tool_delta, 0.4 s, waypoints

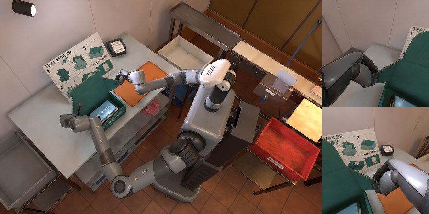R -175 1099 791, -57 81 -16, -10 12 99, 0, tips 16 38 123, 24 51 125, 6 52 125, -13 47 121. L -389 1096 540, 7 82 57, 99 -12 5, 0, tips 16 -40 123, 24 -53 124, 6 -53 124, -13 -47 121. Base. Camera 2156, 8 87 49, 100 -9 0

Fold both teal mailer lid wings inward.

R506464517493515546501t507533483i498481490m500487493r500500500 L507536516506517454500t506468483i498521489m500511495r500499501 B500500500
